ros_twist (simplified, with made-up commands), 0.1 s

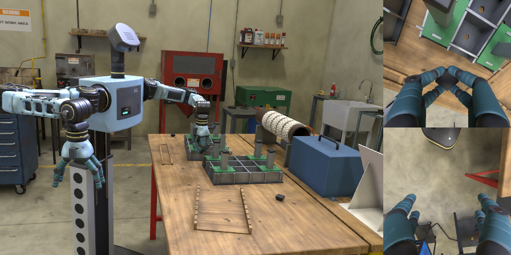R 274 -508 213, 0 0 -100, 91 41 0, 112, tips 19 -64 131, 19 64 131, -19 64 131, -19 -64 131. L 406 201 126, 1 0 -100, 85 -52 1, 2, tips 21 8 129, 19 -10 130, -19 -10 130, -19 10 130. Base. Camera 885 -1162 619, -35 90 -25, 92 38 6

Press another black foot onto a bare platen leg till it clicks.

right_twist: {linear: {x: 0.000, y: 0.000, z: 0.000}, angular: {x: 0.00, y: 0.00, z: 0.00}}
right_gripper: {position: 0.112}
right_thumb: {thumb_x: 0.000, thumb_y: 0.000, thumb_z: 0.000}
right_index: {index_x: 0.000, index_y: 0.000, index_z: 0.000}
right_middle: {middle_x: 0.000, middle_y: 0.000, middle_z: 0.000}
right_ring: {ring_x: 0.000, ring_y: 0.000, ring_z: 0.000}
left_twist: {linear: {x: -0.099, y: 0.205, z: 0.076}, angular: {x: -0.02, y: -0.02, z: 0.28}}
left_gripper: {position: 0.000}
left_thumb: {thumb_x: 0.000, thumb_y: 0.000, thumb_z: 0.000}
left_index: {index_x: 0.000, index_y: 0.000, index_z: 0.000}
left_middle: {middle_x: 0.000, middle_y: 0.000, middle_z: 0.000}
left_ring: {ring_x: 0.000, ring_y: 0.000, ring_z: 0.000}
cmd_vel: {linear: {x: 0.000, y: 0.000}, angular: {z: 0.00}}
